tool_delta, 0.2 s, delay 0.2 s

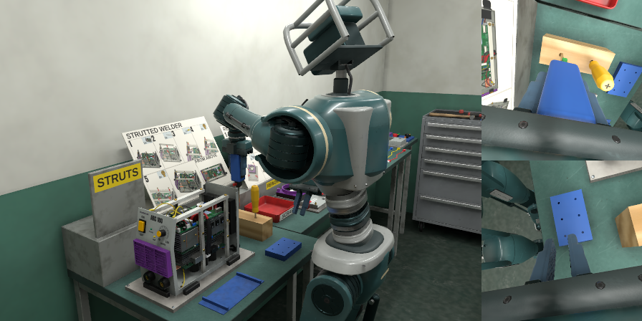R 195 549 1347, -33 83 -46, -81 0 59, 19. L -18 443 1491, 0 100 0, 81 0 -59, 42. Base. Camera 1480, 0 26 97, 100 2 0

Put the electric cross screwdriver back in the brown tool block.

R500500500 L493500504500500500490 B500500500
